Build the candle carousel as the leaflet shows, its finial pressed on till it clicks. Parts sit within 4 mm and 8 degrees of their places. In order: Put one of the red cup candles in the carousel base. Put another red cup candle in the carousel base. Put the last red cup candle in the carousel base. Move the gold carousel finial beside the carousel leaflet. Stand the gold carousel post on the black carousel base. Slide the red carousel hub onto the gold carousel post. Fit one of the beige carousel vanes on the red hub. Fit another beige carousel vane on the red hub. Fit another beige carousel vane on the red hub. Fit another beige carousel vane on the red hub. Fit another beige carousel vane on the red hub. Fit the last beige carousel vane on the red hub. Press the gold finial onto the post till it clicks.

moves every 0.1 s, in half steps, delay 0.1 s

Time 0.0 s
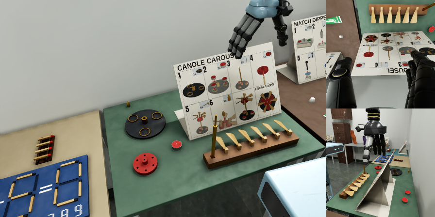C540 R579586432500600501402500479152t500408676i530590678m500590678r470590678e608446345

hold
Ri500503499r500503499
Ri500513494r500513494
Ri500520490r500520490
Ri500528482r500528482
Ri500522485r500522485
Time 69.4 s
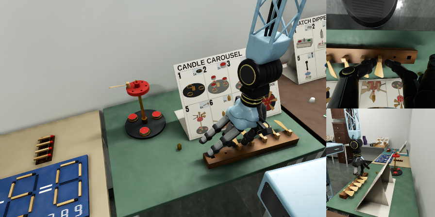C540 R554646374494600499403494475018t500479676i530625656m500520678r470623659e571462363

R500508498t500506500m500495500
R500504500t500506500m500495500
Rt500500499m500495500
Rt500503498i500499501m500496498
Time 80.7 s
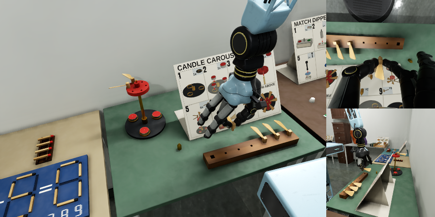C540 R543623381494600500403494476006t500483676i530601674m500513678r470599675e574449343

R392438523500522500500e463488454
R392440527502526502500i500498501r500497501
R394440532502528502500
R396440536502530500500
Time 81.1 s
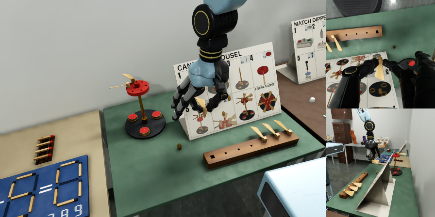C540 R519610387494600502400494495006t500483676i530599675m500513678r470595676e566447334

R397442542502530500500
R399444550502530500500
R402448558502530500500
R406452568502530500500
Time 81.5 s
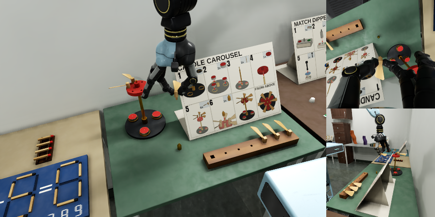C540 R500599396495600504401494515006t500483676i530599675m500513678r470594676e559448332

R409462577502530500500
R416474589504530502500e438542528
R422488593504530502500
R431508586502522500500
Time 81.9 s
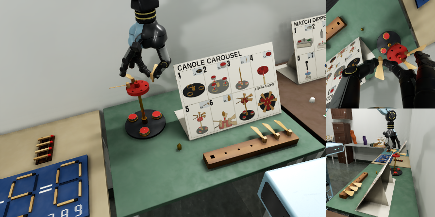C540 R481591414496600506407494537006t500483676i530599675m500513678r470594676e547456336

R443526573502514500500
R465532548502508502500
R485528521
R498516506
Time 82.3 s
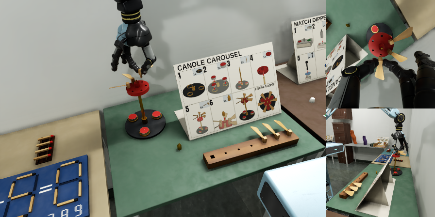C540 R470596427497600506412494546006t500483676i530599675m500513678r470594676e536467345

hold
hold
hold
R500500500502500500500
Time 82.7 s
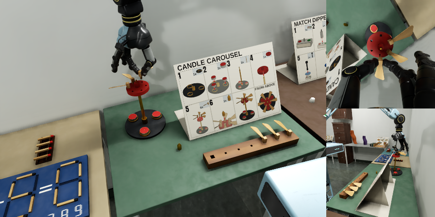C540 R470597428496600507411493546006t500483676i530599675m500513678r470594676e535469346

R500502500
R500504500
R502508500
R502510500
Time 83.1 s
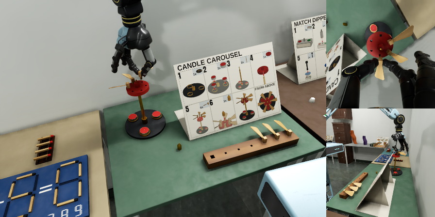C540 R470598428496600508411493546006t500483676i530599675m500513678r470594676e535469346

R500510500
R500510500
R502512500
R502512500
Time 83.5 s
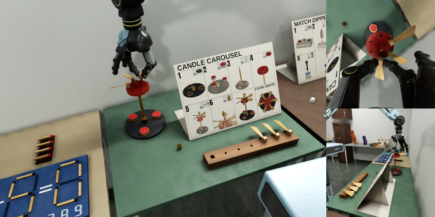C540 R470600428496600508411493546006t500483676i530599675m500513678r470594676e534469347

R500510500
R498510500
R498510500498498498500
R500510500498496498500
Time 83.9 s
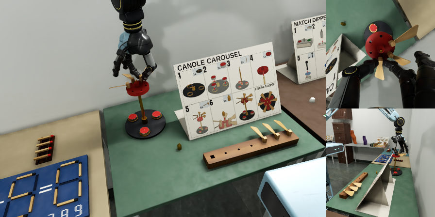C540 R470603428496600507411493546006t500483676i530599675m500513678r470594676e534470347

R500510500
hold
hold
hold
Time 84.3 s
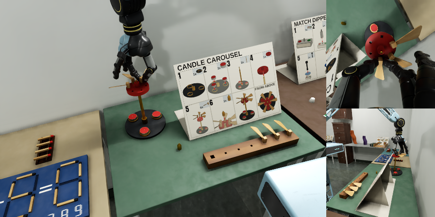C540 R470604428497600507411494544006t500483676i530599675m500513678r470594676e533472348

R498500502500490500500
R494498504500480500500
R494498504500476500500
R494500504500476500500
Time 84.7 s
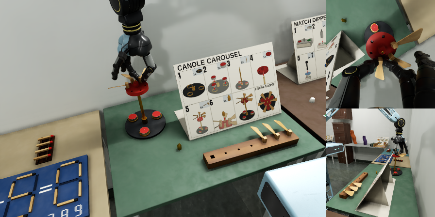C540 R469604428496600506406495533006t500483676i530599675m500513678r470594676e534472350

R494500502500474500500
R494500502500472500500
R492500502500470500500
R492500502500468500500
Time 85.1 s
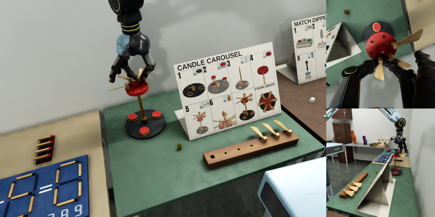C540 R467604429496600506401495513006t500483676i530599675m500513678r470594676e536473353

R490500499500466500500
R490498501500464500500
R490498499500464500500
R490500499500464500500
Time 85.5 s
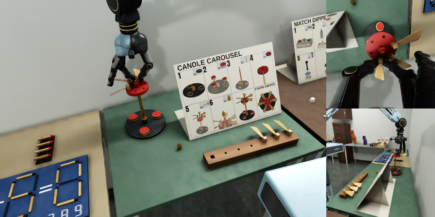C540 R465604429495600505401495489006t500483676i530599675m500513678r470594676e537474355

R490500499500466500500
R490498497500468502500e503504508
R492498498500468502500
R492498496500470500500
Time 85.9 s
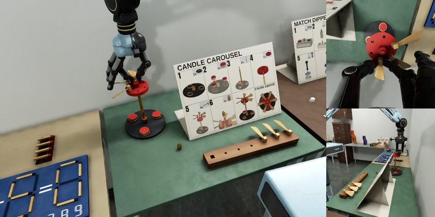C540 R463604428493600503408495461006t500483676i530599675m500513678r470594676e539475358

R492500498500474500500
R494500496500474500500
R494500494500476500500
R496500496500480500500
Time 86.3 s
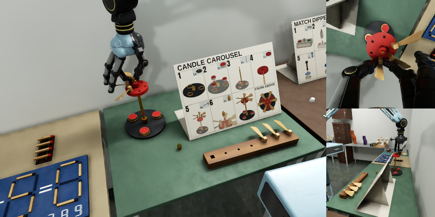C540 R461604427493600502417496444006t500483676i530599675m500513678r470594676e540476360

R498500500500494500500
R502500502500508500500
hold
R502500500
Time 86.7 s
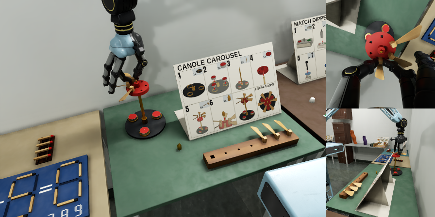C540 R461604427493600502417496444006t500483676i530599675m500513678r470594676e540476360

hold
hold
R500498500t500508497i500499500m500488495
Rt500503499m500496498
Rt500499500i500501500m500501500
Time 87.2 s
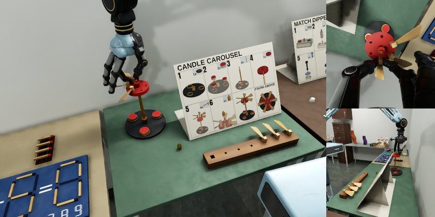C540 R461604427493600502417496444007t500483676i530598675m500514679r470594676e540476360

R502498500i500501500
Rt500499500
Rt500499500m500500499
R500500500t500497500m500502500
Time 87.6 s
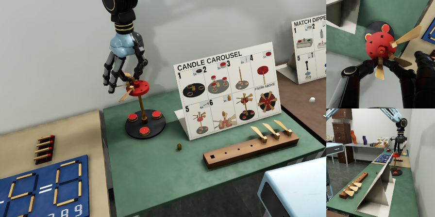C540 R461604427493600502417496444010t500482676i530599675m500515679r470594676e540476360

R500492500t500495500m500504500
R500480500t500499500m500501500
R508464495t500497500i500511494m500503500r500513494
R523452485t500497500i500518488m500503500r500520489
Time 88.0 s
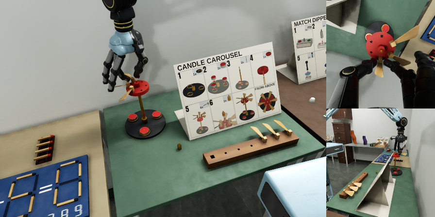C540 R462600427493600502417496444016t500479676i530601674m500518679r470596676e541473359

R554454471500504500500t500498500i500518488r500523486
R587470455498508500500
R609494447498510500500r500512491
R620518445496512498500i500505496r500508494
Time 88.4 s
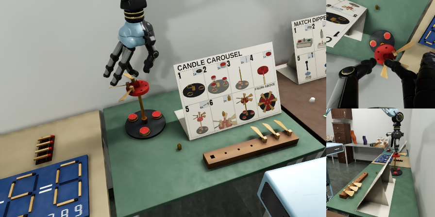C540 R478594418493600502415495448020t500477676i530617663m500521679r470619662e553461351

R619536447496514498500i500505496
R617546451496514498500i500505496r500502498
R617550453496514498500i500505495r500502498e537474480
R617556455496514500500e533480486
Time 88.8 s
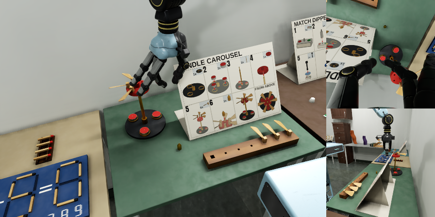C540 R501602408494600501410495456020t500477676i530622660m500521679r470623659e561454346

R615558457498514500500r500503497e532486496
R615560459498514498500e532492506
R613560459498514498500e531498512
R613562459496514500500e531502518
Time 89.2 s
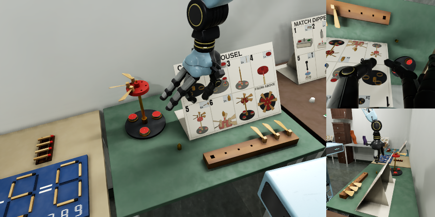C540 R529616398494600501406494468020t500477676i530624657m500521679r470622659e571451346

R615560461496512500500
R615560461498508500500
R617558461500506500500
R617556461
